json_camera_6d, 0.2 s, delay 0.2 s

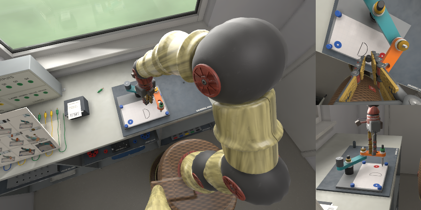R -59 -23 816, 0 44 90, 69 -65 32, 16. Camera 876, 0 -44 -90
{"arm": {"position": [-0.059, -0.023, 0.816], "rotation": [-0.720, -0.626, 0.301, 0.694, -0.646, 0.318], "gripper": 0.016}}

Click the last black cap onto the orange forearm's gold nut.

{"arm": {"position": [-0.041, -0.072, 0.809], "rotation": [-0.720, -0.622, 0.308, 0.694, -0.645, 0.320], "gripper": 0.009}}
